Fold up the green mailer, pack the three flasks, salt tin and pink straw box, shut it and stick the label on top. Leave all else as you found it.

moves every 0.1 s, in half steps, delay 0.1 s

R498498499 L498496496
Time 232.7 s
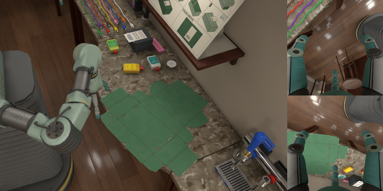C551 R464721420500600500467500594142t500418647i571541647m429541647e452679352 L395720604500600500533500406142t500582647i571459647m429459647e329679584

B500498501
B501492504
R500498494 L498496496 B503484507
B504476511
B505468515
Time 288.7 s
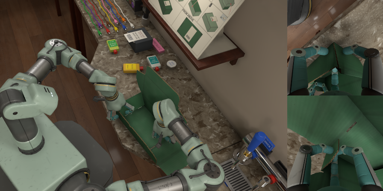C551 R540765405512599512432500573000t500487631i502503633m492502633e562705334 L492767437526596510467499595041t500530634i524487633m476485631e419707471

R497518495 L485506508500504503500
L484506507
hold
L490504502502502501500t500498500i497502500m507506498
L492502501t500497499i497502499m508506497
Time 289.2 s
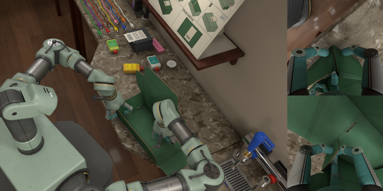C551 R540765405512599512432500573000t500487630i502503633m492502633e562706334 L490767438526596510469498595038t500527631i521487630m476484632e417707472

Lt500497499i496502499m509507496
Li497502499m510507496
Lt500498499i497502499m510507495
Lt500498499i497502498m511508494
Lt500498499i496502498
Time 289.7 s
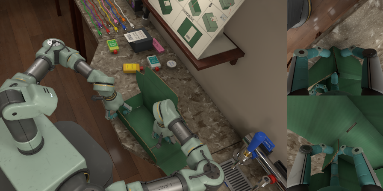C551 R540765405512599512432500573000t500487630i502503633m492502633e562706334 L489767438526596510470498595032t500523630i518489630m477485633e417707472

Li496502498m511508494
Lt500498499i496502497m511508493
Li495502497m511508493
Lt500494499i492504497m514510493
Lt500494499i492504497m513510493
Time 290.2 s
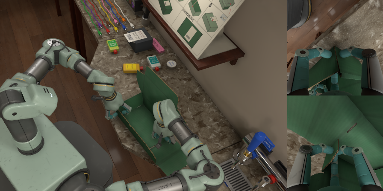C551 R540765405512599512432500573000t500487630i502502633m492502633e562706334 L489768438526596510470498595025t500521629i516491628m482487631e417707472

Lt500494498i492505496m513510492
Lt500493497i491505495m513511491
L507488504497492500500t500496498i495503497m507506495
L525462505492480501500t500500499i500501500m500501500
L533442504488472495500t500502500i502499500m497499501
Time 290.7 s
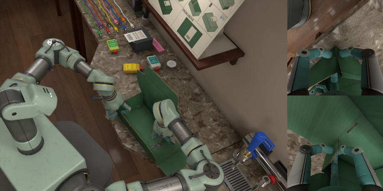C551 R540765405512599511432500574000t500487630i502502633m492502633e562706334 L489767438525596510468498595021t500520630i515492629m485488631e417707472

L524438502492474488500t500503500i502497500m495498501
L511446499498478480500t500502499i502497499m494498500
L498452499502482476500t500505500i505495500m492497500
L497460503502486476500t500510505i514490510m483493509
L504470508501488483500t500518511i515490511m485494510
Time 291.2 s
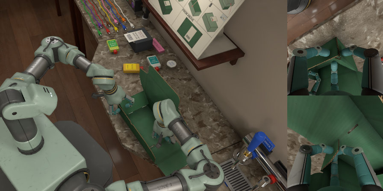C551 R540765405512599512432500574000t500487630i502503633m492502633e562706334 L492757439533594511454505588037t500528632i522488631m478484632e416704472

L512488507501494493500t500512508i515490510m491497507
L521506500499504507500t500505504i505497503
L523522488497512519500t500501502i499501500
L523530482497516526500t500498500
L517530483498514524500i496502499
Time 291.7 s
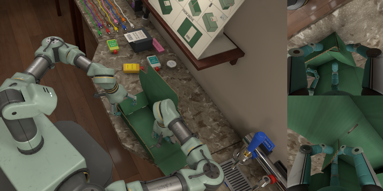C551 R540765405512599511432500574000t500487630i502503633m492502633e562706334 L495757439532594511454506588065t500540642i537479641m466480641e417705472

L512520489
Li496501500
hold
hold
Lt500497500
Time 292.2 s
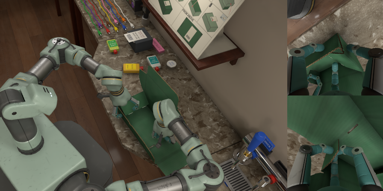C551 R540765405512599511432500574000t500487630i502503633m492502633e562706334 L496760438524597509458502591064t500541641i535481641m466480641e424704470

L501502498500502500500t500498500i498500500m504503494
L503510505503508497500i499500500
L504518514505514497500m504503494
L499526517505516497500m504502496
L491526514504514498500i499500500m504502498
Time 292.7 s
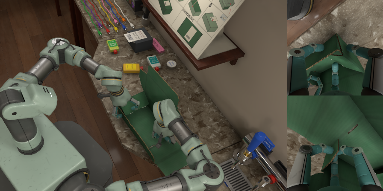C551 R540765405512599511432500574000t500487630i502503633m492502633e562706334 L497762439525596509462501593060t500540641i535480641m471483635e423705471

L487522510503510500500t500498500i497501500m501500500
L484518507502508501500t500489497i486508496m510506497
L482514506502506501500t500494499i491505498m505503499
L482510506502506501500t500496497i494504497m505503497
L484506507502506501500t500499497i497502496m503502497
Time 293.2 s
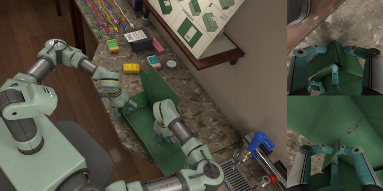C551 R540765405512599511432500574000t500487630i502503633m492502633e562706334 L494766441526596509469500595045t500532639i527484639m476486633e419707471

L485506506502506501500i497502496
L485506506502506501500t500499498m504503498
L483506504502506501500t500498498i499501498m505504498
L483504504
L483504504502504501500i499501499m506505498
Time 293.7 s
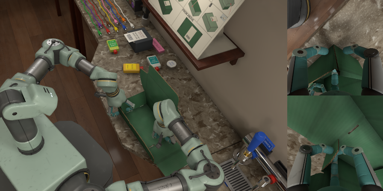C551 R541765405512599511432500574000t500487630i502503633m492502633e562706334 L492767442526596509473499596042t500530635i524486635m475484632e416707472

L486504504t500499499i498501499m507506497
L487504502t500498499i498501499m509506496
Li497501498m510507495
Lt500498499i497501498m511508494
Lt500498499i497502498
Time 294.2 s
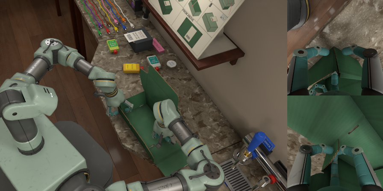C551 R541765405512599512432500574000t500487630i502503633m492502633e562706334 L491767442527596509475498597040t500528634i521488633m474483633e415707472

Lt500492495i493504494m517512493
Lt500492495i493505494m517512493
Lt500493495i493504495m516512492
L495502503t500495498i494503497m514511492
hold
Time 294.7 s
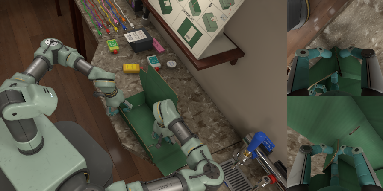C551 R540765405512599511432500574000t500487630i502502633m493502633e562706334 L490767442526596509475498597025t500521630i516491628m482487632e414707472

L509484505496492502500t500498499i497502499m506505497
L530456505492480501500t500501500i501500500m499500500
L536440507488474495500t500502501i502499500m498499500e528474498
L527438502493476486500t500503501i502497500m496499500e506478502
L508448499497480479500t500502499i502497499m495498500e481488505
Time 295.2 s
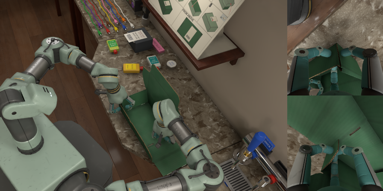C551 R540765405512599511432500574000t500487630i502503633m492502633e562706334 L493762443526596507466502594030t500525632i519491630m482485632e417705472

L497454497501484474500t500505501i507494503m490496503
L497462503501486477500t500511508i513491510m484494509
L505474510500490484500t500515510i514490512m487496509
L515490507500496497500t500509507i510493509m493498506
L521508497498504512500t500505503i503498502m499500501
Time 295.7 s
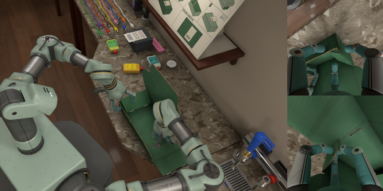C551 R540765405512599511432500574000t500487630i502502633m492502633e562706334 L495755444538592510457508590062t500538640i533480640m466480641e412704473

L523522485499512520500t500499500i499501500m501501500
L522532480499516526500t500502501i498502499
L517528480500514521500t500499499i497501499
L510518488
hold
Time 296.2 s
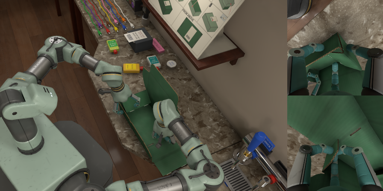C551 R540765405512599511432500574000t500487630i502502633m492502633e562706334 L498759442526596507463503593064t500541642i535481641m466480641e421703471

Lt500497499i497500500
hold
L501500496t500496499
L501502498500502500500t500497500i498500500m505503494
L502510507501510498500t500498500i499500500
L503518515503516497500m504502494
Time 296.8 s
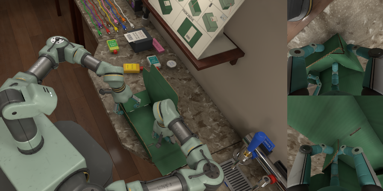C551 R540765405512599511432500574000t500487630i502502633m492502633e562706334 L498760442525597507465502594062t500541641i534480641m469482638e422703471

L499524517504516498500m504502496
L493526515504514498500m504502497
L488524511503510500500t500493498i491505498m505503498
L484520510503508500500t500487496i484509495m511506496
L484512507503506500500t500493498i491506497m506504499
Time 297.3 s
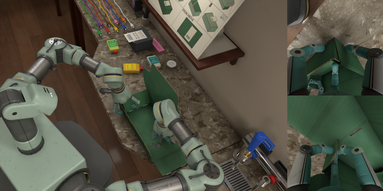C551 R540765405512599511432500574000t500487630i502502633m492502633e562706334 L498765444527596507474501597053t500536640i531481640m474484633e419705471

L484508507503506500500t500496496i493505495m505504496
L485506506502506501500t500497496i496503495m504503497
L485506506502506501500t500497496i495503495m505503497
L485506506502506501500t500495494i493504492m508505497
L484506507t500495494m509506496
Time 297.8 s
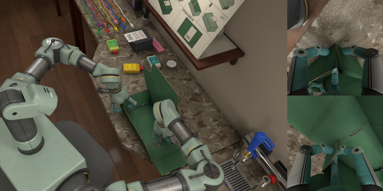C551 R540765405512599511432500574000t500487630i502502633m492502633e562706334 L495767446527596507478499598035t500528634i521488633m479487630e416706472

L484504507502504501500t500490495i490506494m514509495
L485504506502504501500m514510495
L486504507t500493499m513510494
Lt500495498i494504497m512510493
L490504505t500495497i494504496m513510491
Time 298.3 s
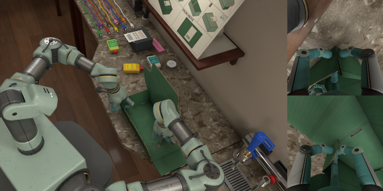C551 R540765405512599511432500574000t500487630i502502633m492502633e562706334 L493767446527596507482498598022t500520630i514491629m484488632e414706472

Lt500495497i494504496m513511490
Lt500495497i494504496m513511490
Li493505496m513512490
Lt500494497i493505495m514512489
Lt500494496m514512488
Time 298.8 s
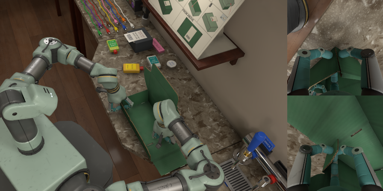C551 R540765405512599511432500574000t500487630i502502633m492502633e562706334 L493767446527596507482498598019t500519630i513492628m485488632e413706472

Lt500493496i492506494m514513488
L500498500500500500500
Lt500492495i491507493m515513486
hold
Lt500491494i490507492m515514486
Lt500490494
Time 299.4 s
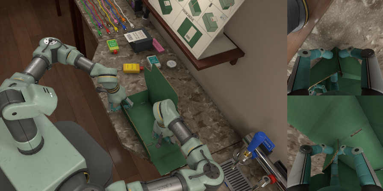C551 R540765405512599511432500574000t500487630i502502633m492502633e562706334 L493767446527596507483498598018t500519630i513492628m487489631e413706472

L498498499500500500500i489508491m515514485
Ri479486475 Lt500489493m515515485
Ri480486475m523488476
Ri481486475 Lt500488492i488508490m515515485
Rm522488476 Lt500487491i487509489m515515484
